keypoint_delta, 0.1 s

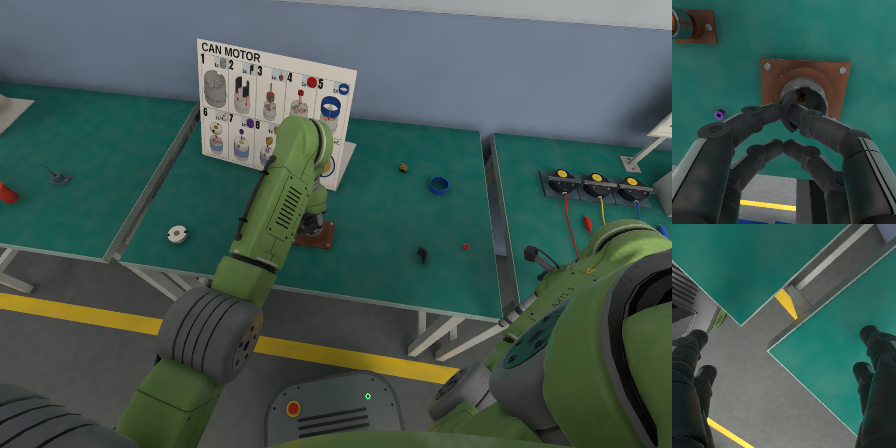R 408 641 198, -1 100 2, 75 -1 66, 126, tips 18 -74 147, 18 74 147, -18 74 147, -18 -74 147. L -76 610 381, -10 100 2, 98 10 -14, 1, tips 18 8 147, 18 -9 147, -18 -7 146, -18 7 146. Base. Camera 684, 0 85 53, 100 0 0

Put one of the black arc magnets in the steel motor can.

R500500500500500500500500500 L491507502510500498519502497t500496498i500505498m500504498r500496498 B500500500
